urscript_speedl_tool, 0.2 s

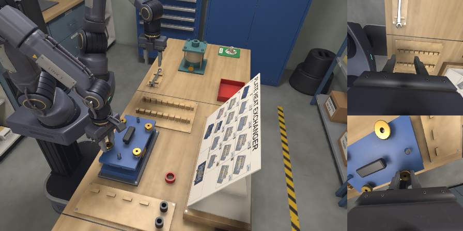R -203 652 552, 0 100 0, -53 0 -85, 27. L -69 553 954, 0 100 0, 97 0 -24, 50. Base. Camera 756, 3 67 74, 100 -4 0

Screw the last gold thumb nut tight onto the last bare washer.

speedl(in_tool([0.000, 0.000, 0.000, 0.00, 0.00, 0.04]), a=5) # right
rq_move(254) # right
speedl(in_tool([0.000, 0.000, 0.000, 0.00, 0.00, 0.00]), a=5) # left
rq_move(139) # left
set_base([0.000, 0.000, 0.00])
